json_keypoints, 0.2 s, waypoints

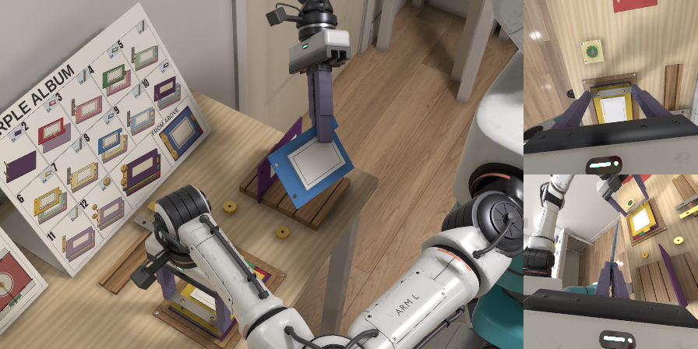R 365 150 1020, -52 63 -58, 65 -15 -75, 5. L 388 467 874, 0 0 -100, 100 6 0, 99. Base. Camera -36 867 1915, 37 -51 -77, -80 -59 0
{"right": {"points": [427.1, 74.5, 1089.7, 356.5, 151.8, 1029.8, 372.8, 148.0, 1010.9]}, "left": {"points": [388.7, 467.0, 993.9, 447.7, 470.3, 873.7, 328.9, 463.4, 874.1]}, "base": [0.0, 0.0, 0.000]}

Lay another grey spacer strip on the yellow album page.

{"right": {"points": [431.9, 80.9, 1079.5, 359.3, 163.1, 1029.6, 370.3, 160.1, 1012.9]}, "left": {"points": [388.5, 466.9, 981.9, 443.2, 470.1, 861.7, 333.3, 463.6, 862.0]}, "base": [-0.1, 0.0, 0.000]}
